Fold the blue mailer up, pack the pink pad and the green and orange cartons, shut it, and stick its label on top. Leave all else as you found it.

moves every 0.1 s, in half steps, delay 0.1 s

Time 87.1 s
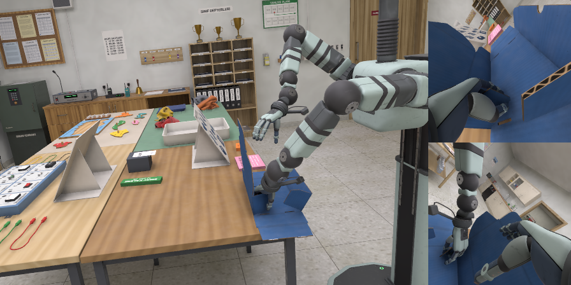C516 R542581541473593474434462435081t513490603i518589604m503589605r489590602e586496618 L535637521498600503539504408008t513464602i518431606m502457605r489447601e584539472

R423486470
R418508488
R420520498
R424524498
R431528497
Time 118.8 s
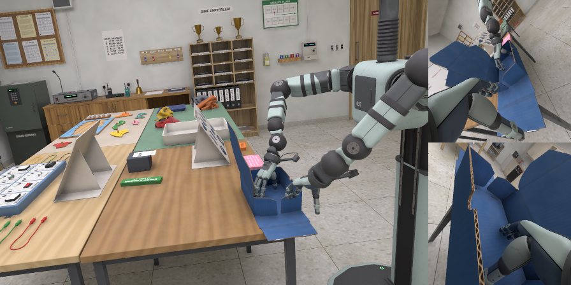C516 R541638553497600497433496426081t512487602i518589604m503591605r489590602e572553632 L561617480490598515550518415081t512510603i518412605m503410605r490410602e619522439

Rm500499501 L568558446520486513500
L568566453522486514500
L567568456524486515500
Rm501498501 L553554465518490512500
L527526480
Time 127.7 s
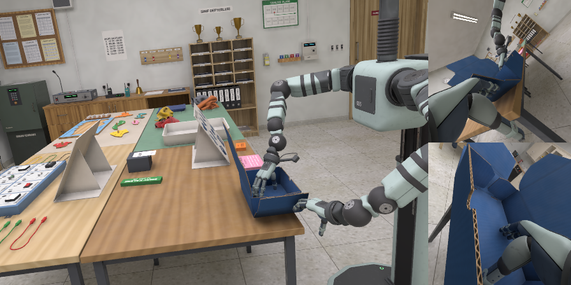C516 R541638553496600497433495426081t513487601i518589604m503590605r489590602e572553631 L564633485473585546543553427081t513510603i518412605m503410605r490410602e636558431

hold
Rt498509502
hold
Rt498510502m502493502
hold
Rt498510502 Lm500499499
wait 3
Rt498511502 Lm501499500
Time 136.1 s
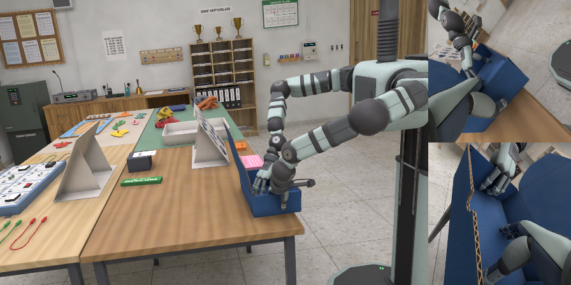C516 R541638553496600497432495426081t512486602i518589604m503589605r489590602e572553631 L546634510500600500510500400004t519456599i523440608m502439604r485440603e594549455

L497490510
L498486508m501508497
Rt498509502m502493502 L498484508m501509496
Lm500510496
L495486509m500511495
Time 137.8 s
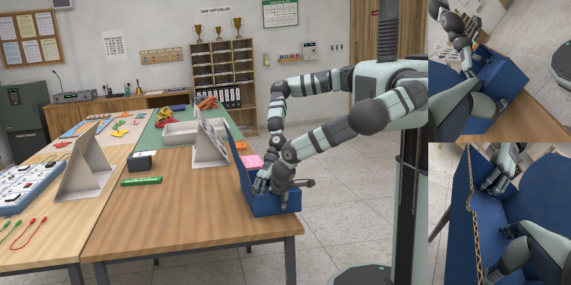C516 R541638553496600497433495426081t511486602i518589604m503589605r489590602e572553631 L546634511500600501509501400003t519458600i522442608m502442602r486443601e594549455

R506528506 L497524505
Rt501508502m502493502 L497530505
L497530505
L498530504
Rt502508502 L498532504
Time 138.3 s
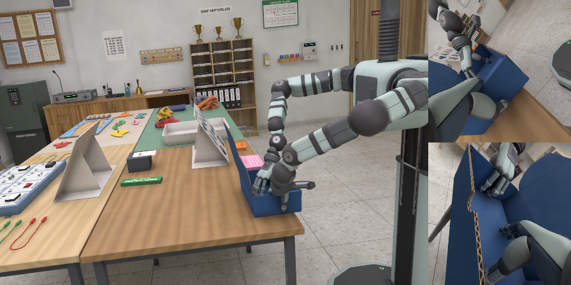C516 R541638553496600497433495426081t511487602i518589604m503590605r489590602e572553631 L546636511499600502509502400003t519459600i521443608m502443601r487444600e594550456

Rm503493502 L498532504
Rt502507502 L500534504
hold
Rt503507502
Rt503507501
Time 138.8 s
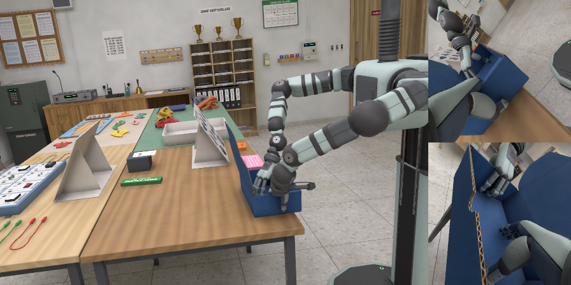C516 R541638553496600497433495426081t511487602i518589604m503590606r489590602e572553631 L546636511499600502509502400003t520459600i521443608m502444601r487445600e594551456

hold
Rm503493501
Rt503507502
Rt504507502
hold
hold
Rm502493501
hold
hold
hold
Rt504508502
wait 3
Rt505508502m501493502
hold
hold
L496506503496498498500t501480488i499508499m500505499r501506499
L498508504495498497500t500495498i500502500m500501500r500501500
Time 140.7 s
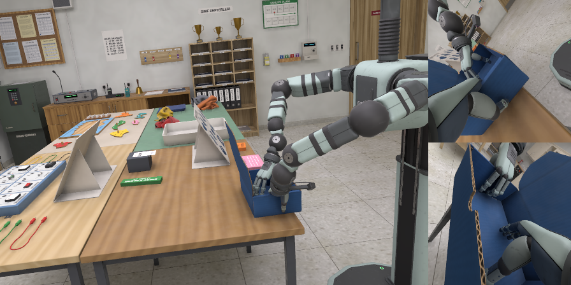C516 R541638553496600497433495426081t512487602i518589604m504590605r489590602e572553631 L546636511499600502509502400003t520459600i521443608m502444601r487444600e594551456

Lt500501500i500500499m500500499r500500499
Rt504508502m501493502 L500510504i500499500m500499500r500499500
Lt500500499i500499500m500499500r500499500
Rm500493502 Li500498500m500498500r500498500
L499508502498498499500t500501499i500496499m500496500r500496500
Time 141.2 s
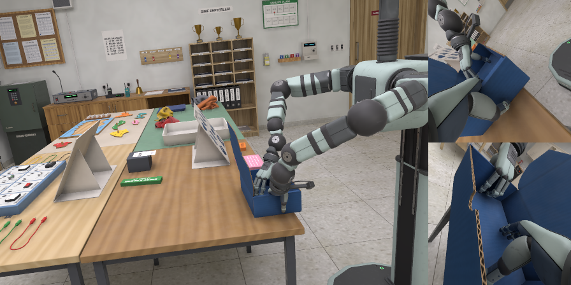C516 R541638553496600497433495426081t513487602i518589604m504589605r489590602e572553631 L546636512500600500509501400009t520463601i522442608m502443601r487443601e593550456

L500502500t497512502i499493498m500491502r501492501
L500470500t494522503i497488497m501486503r501489501
L498432499t493526503i496489497m501484503r502487501
R508526506 L498412495502498501500t495520502i497491499m501485502r502487501
Rt503508502m500494502 L501414482502494501500t498514501i499493500m500486501r501488500
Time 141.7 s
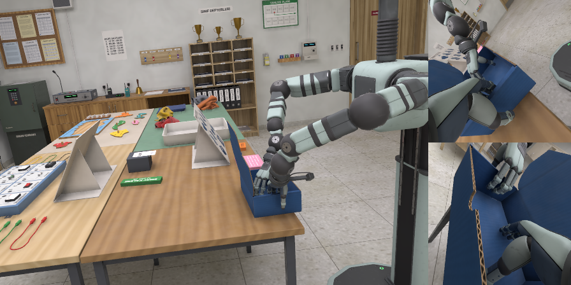C516 R541638553496600497433495426081t513487602i518589604m504589605r489590602e572553631 L546627512500600500510500401044t514485604i518431605m503426604r488430602e594546454

Rm499494502 L500436453506482501500t499511501i500492501m500487501r501488500e545478454
L500458420510470503500t500512500i500491500r500488500e566500440
L500474402512464502500t500512500i500490500m500495500r500490500
L496480402512464502500t500512499i500492500r500494500
L479488412512468504500i500494500
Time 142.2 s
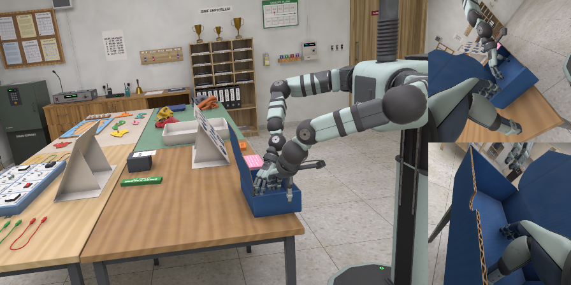C516 R541638553496600497434495425081t512487602i518589604m503589605r489590602e572553632 L546613495497600507532508406078t513504605i518417605m503411605r489412602e608540442

L457496424512474504500i500496499
L426510451512488504500t500502499
L403520482510502503500
Rt503507501m500494501 L395524505507512504500t500501500
L403522521509518505500i500497499
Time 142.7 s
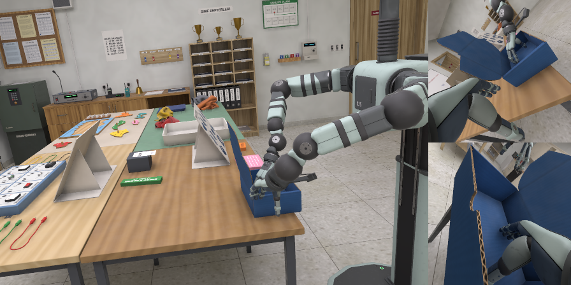C516 R541638553496600497434495425081t512487602i518589604m503589606r489590602e572553632 L529614481493598517542519411081t513510603i518414605m503411605r489410602e607544442

L433514537512524507500
L470506547514526508500
Rt503507502 L520504531513514505500
L561504510510498503500
Rt502508502 L580496504496488498500
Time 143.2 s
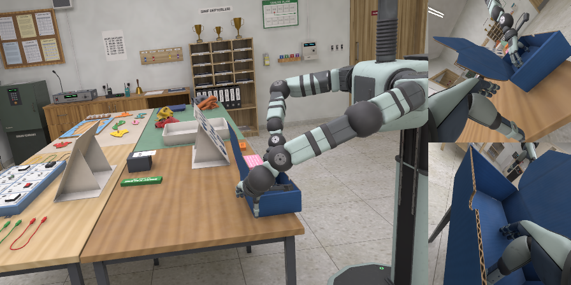C516 R541638553497600497434495425081t513487601i518589604m504590605r489590602e572553631 L521617490492595529526530408081t513511603i518411604m503411605r489410602e592551457

L575486520482484495500
L558482540471488491500
L540482556466494487500m501499500
Rt503509502 L521482566463500485500
Rm500495502 L509484573463504485500r501499500
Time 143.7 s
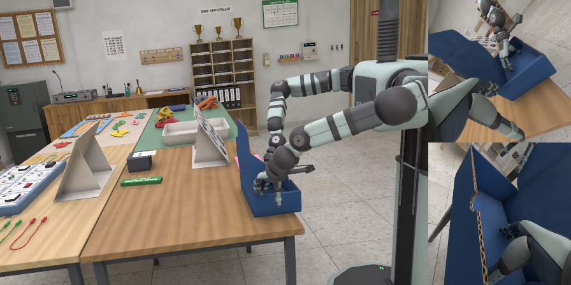C516 R541638553496600497433495426081t512487601i518589604m502589605r489590602e572553632 L536613496496600509539509408081t513511603i519411604m497414606r488411602e604541445

L490486578468508487500i497499500m509494499r502499500
Rt503509503 L477490576474510489500i496500500m513493499
Rm504500502r501500500 L484496559482512491500m516492499
R511526501t504510503m505501502 L498502538i494503501m518492498
Rm505503502 Li492504502m520492498r504499500
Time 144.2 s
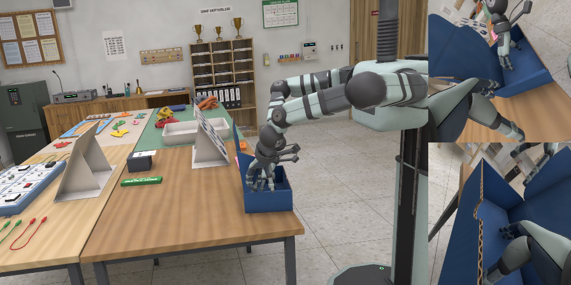C516 R540638553495600496433494426081t513485601i518589604m500584605r489590602e572553632 L532610507503599489542488410081t513511603i524408603m492414606r484411603e593533457

R512524499m504505501 L516506517498514495500i491505502m522492497
Rm505505501 L552502514502508496500m523492497e517508477
Rm505506501 L591494508505502498500i491506502m525492497
Rm504507501 L610482502510496503500i490505501m527492497r504500500
Rt501509502m502510500 L606470500514490508500i490505501m529493496r503500500
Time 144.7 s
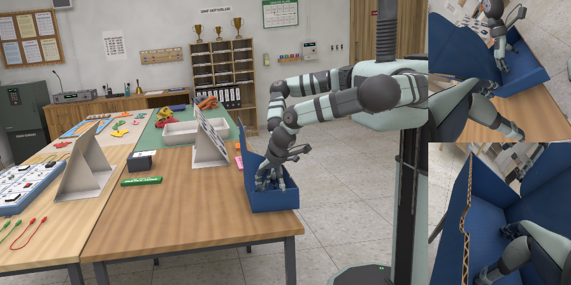C516 R541638552496600495434494425081t514487602i518589604m508583606r490590602e572553632 L543611505504600491548490413081t513511603i521410604m492413605r484410602e599534450

R500526513t500508501m498510500 L583464501517486511500i490505501m530493496
R496528516t499507501m496508500 L561460501518482514500m529494495
Ri499500500m496500500 L549470490514474512500i500496499m513501498r501500500
R499522506t497505501m498497500 L547472484515470510500i505495499m496502502
R499524506t497506501m497495500r499501500 L547472484515468510500i506496499m489504503r502500500
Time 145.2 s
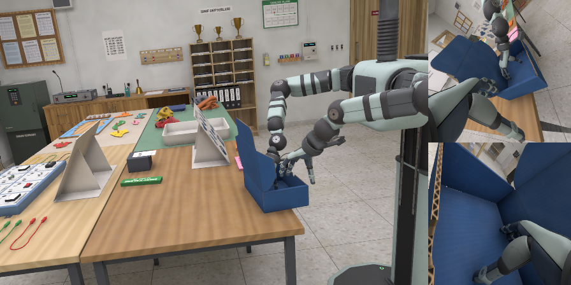C516 R542638553498600497433496425081t516489602i518589604m507594605r490590602e572552631 L562603503494600504566507425081t513511603i512414605m519405602r487410602e622536434

Rt496506501m497495500 L543472487515470510500i502497499m487505503
Rm497495500r499502499 L526484494510482507500i502497499m489506503
Rt496507501m496494501 L507496499i502495499
R500524509t496507501r499502499 Lm497503501
R499526511t495507501m497494502
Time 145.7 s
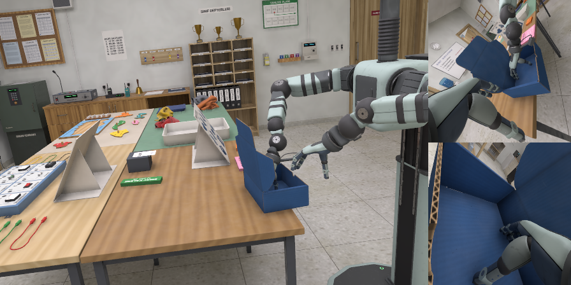C516 R542638552498600497433497425081t515488602i518589604m504592604r490589603e572553631 L569599500486598511577518439081t513511603i517413605m506410605r489410602e639540429

R499526511m497493502r499503499 L499500502
Lm499500500r501500500
Rt495508501m498492502 Lm499500500
Rm498492502r500504499
Rt495508501
Rm498491502r500504498
Rt494508501
Rm498490503
R500522513r499504499
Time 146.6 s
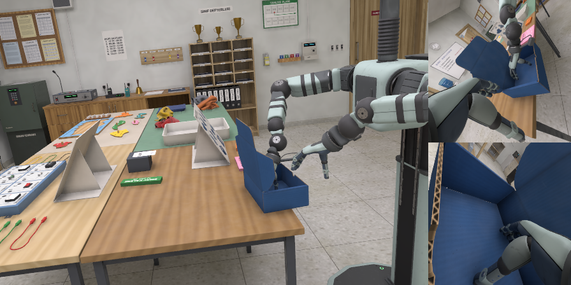C516 R542638552498600497433496425081t514487602i518589604m503592604r490589602e572553631 L570599500486598511577518438081t513511603i517411604m503410605r490410602e639540429

R505490521500498500500t494509502m499490503
R513450532500494500500m499489502r499504499
R521414529497492501500t499502501m500493501r500500501e514444550
R525398529499492502500t503496500m501504499r501498501e519442549
R525400538499490502500t504495500m501507499r501497501 L507498508500498500500
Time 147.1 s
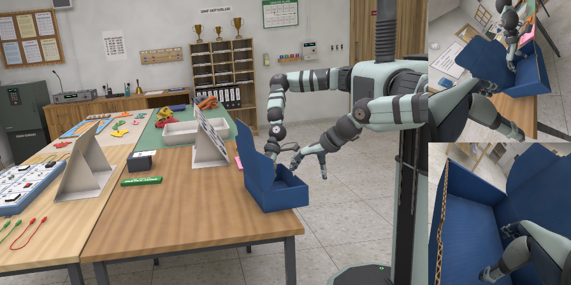C516 R544627558498600497436496423078t508495603i518589604m502582607r489593601e574546637 L568599501487599511577517438081t513511603i517411604m503410605r490410602e639541429

R516414550499486502500t504496500m501507498 L499504518
R502444572497482501500t502498500m501504499 L494512537497496496500
R491472593497478501500 L489514555496492495500
R487488604495476502500 L488516569496490495500e401484536
R486492606495474502500 L487518570496492495500e398488545
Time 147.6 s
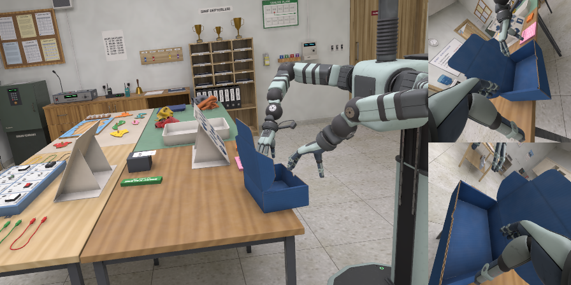C516 R546611575496600495449493414081t512489603i518589604m503589605r490590602e585535655 L567601509489599508580514441081t513511603i517411604m503410605r490410602e629538431

R488492603495476502500 L482520572497492494500
R487494595497478501500 L474522574497492494500
R491496577499484502500 L460526579496494495500
R493500560500488500500 L449530579496496495500
R493500546500492500500 L443536576497496496500
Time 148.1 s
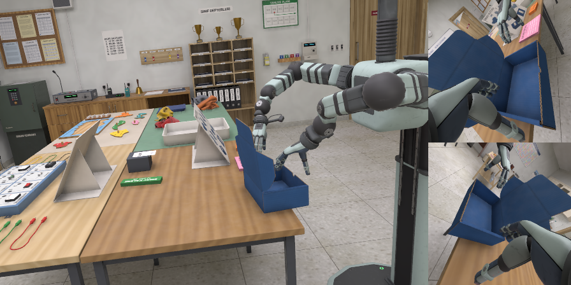C516 R543609599496599490466489406081t512489603i518589604m503590605r490590602e599537668 L559607529494600504584507447081t513511603i517411604m503410605r490410602e601533449

R494500540500494500500 L449544570497496496500e433528587
R499498527500496500500 L466564547497498496500e456548560
R502498513 L485584524e473562533
R504498502 L497594505e490568515
L503588499e496564507
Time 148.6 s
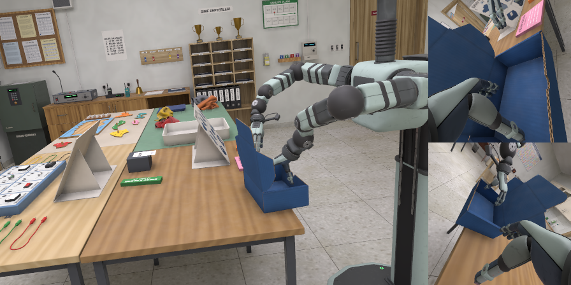C516 R541609607497599490470489405081t512489603i518589604m503590605r490590602e602537670 L549624542497600501586503448081t513511603i517411604m503410605r490410602e586542467

L505574496502498501500
L504554497
L503530499
hold
hold
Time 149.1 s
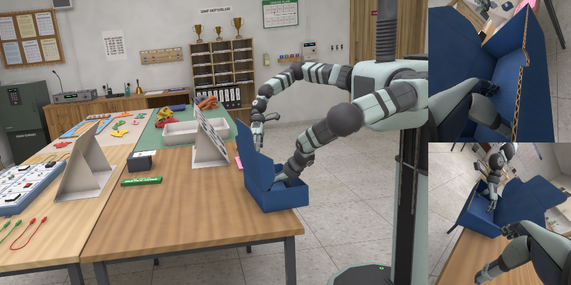C516 R542609607497599490470489405081t512489603i518589604m503590605r490590602e602537670 L549638542496600502586504449081t512512603i517411604m503410605r490410602e586553469

hold
Lt501498501
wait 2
Lt502498501
hold
Lt502497501
R503498499
hold
L504510497
R501498498 L504514497m501500500
L504518497
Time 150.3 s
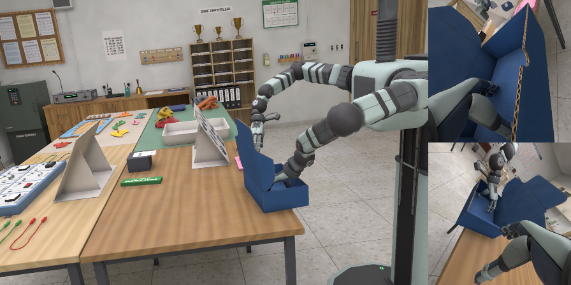C516 R542609607497599490470489405081t512489603i518589604m503590605r490590602e602537670 L549638542496600502586504449081t512512603i517411604m503410605r490410602e585553469

L505522496t502495502
hold
L506524497t502493502
Lm500498501
L507524495t503492503
Lt503491503
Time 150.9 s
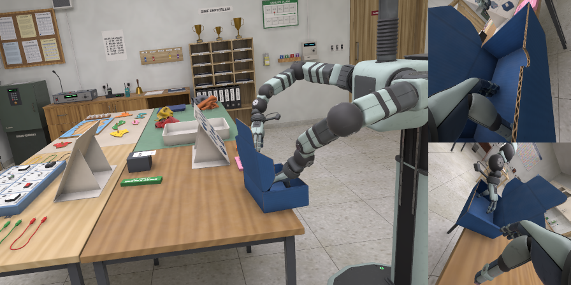C516 R542609607497599490470489405081t512489603i518589604m503590605r490590602e602537670 L549638543496600503586505449081t512514602i517411604m503412604r490410602e585553470

Lt503490503m501497501
Lt503490503
Lt503489503m501496501
hold
Lt503489503
Lt503488503
Lm500496501
L505524496
Lt503487504
hold
R498500499500498500500 Lt503487503m500496500
R469508506498490499500 Lt503487503
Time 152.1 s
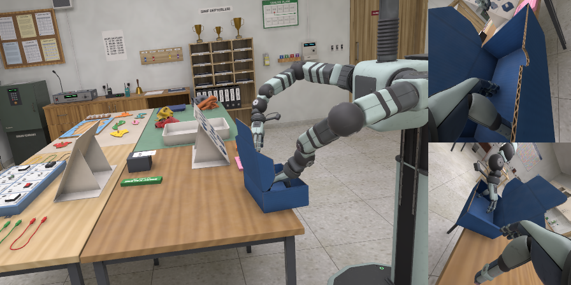C516 R542609606497599490470489405081t512489603i518589604m503590605r490590602e602537670 L549638542495600503586505449081t513512603i517411604m504411606r490410602e585553469

R428518516495480502500
R399526507490478502500e419516436 L504524497t504487503
R392528490490484502500e415532422
R397526472490488502500 Lt504488503
R405524465490486502500 Lt503488503m500496500
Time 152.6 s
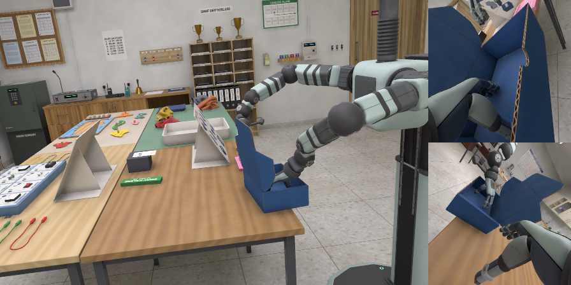C516 R524613607498599484484484403081t512489603i518589604m503590605r490590602e587540657 L549638542496600502586505449081t512512603i517411604m503410606r490410602e585553470

R430516453488480501500 L504522497t503489502
R460508440487474502500
R502504458485478503500 Lt503490502m500496499
R544506494484492500500 Lt503491502
R567500515496508500500 Lt502493501
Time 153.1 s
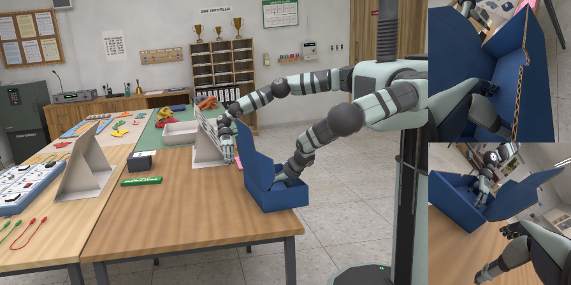C516 R510617594501596473503473404081t512489603i518589604m503590605r490590602e573551635 L549638542496600503586504449081t513511603i517411604m504410605r490410602e585553470

R571490511513516500500
R568484491525514500500 Lt502495501
R560482469533508497500 Lt503495501m500498501
R548484453538502497500 L502520496500500500500
R535484444540498497500 L505522496m500498501
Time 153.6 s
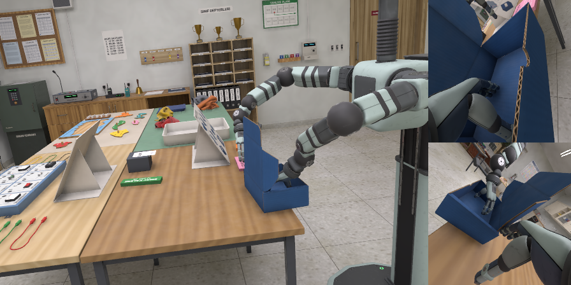C516 R527615595499599484493484402081t512489603i514586605m503590605r490590602e583539653 L549638542496600502586504449081t512512602i517411604m503409604r490410602e585553470

R518484437536496497500i504505499 L505522496t503494501m500498501
R502488428531496496500i502502499 Lm501498501
R492492439522498498500i500501500m501504499
R492496464m500502499 Lm502501501
R495498488m500501500r499506498
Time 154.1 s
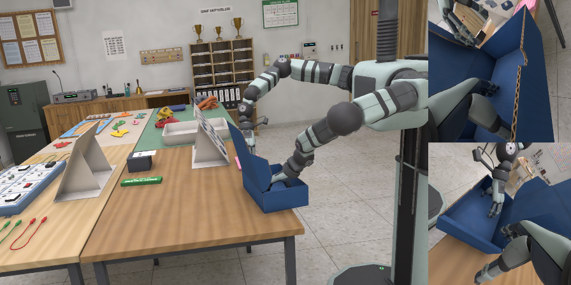C516 R531612582501599513493513401081t512490603i518588605m503590605r490586603e576529639 L549638542497600502586504449081t513511602i517411604m502408605r490410602e585553470

Rm500499500r499506498
R518496509497502501500r499506498 Lt501494501m502503500
R553494528493508501500r498506498
R578488544487518502500 Lm502504500
R582480551485524503500 Lm501504501
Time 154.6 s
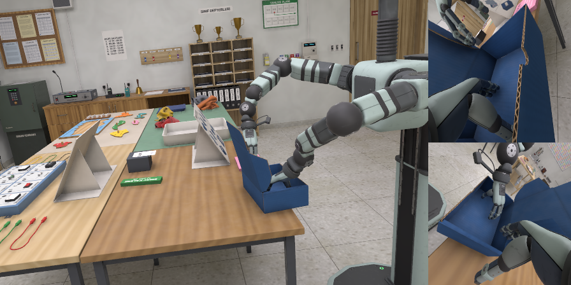C516 R535611583501599512490512401081t512490603i518590604m503590605r490591602e579528644 L549638542497600502586503449081t514512602i517411604m503408605r490410602e585553470

R569476544484528505500r500500499 Lm501505502
R554474536484532505500r501497501
R544474528484532505500 Lt501494502m502506502
R539474528484532505500 L506524497m502507502
R539472530483532507500
